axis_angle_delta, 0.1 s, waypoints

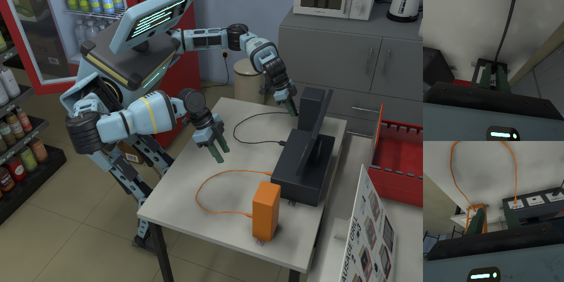R 574 -275 168, 44 1 -90, -1 100 0, 42. L 696 175 56, 42 0 -91, 1 100 0, 12. Base. Camera 953 -1097 979, -35 69 -64, 91 40 -6

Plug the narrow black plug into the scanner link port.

right rotation: 0.01 -0.49 0.87 0.2
left position: 0.9 0.0 0.0; rotation: 0.06 -0.20 0.98 0.9; gripper: 0.0
base: 0.0 0.0 0.0
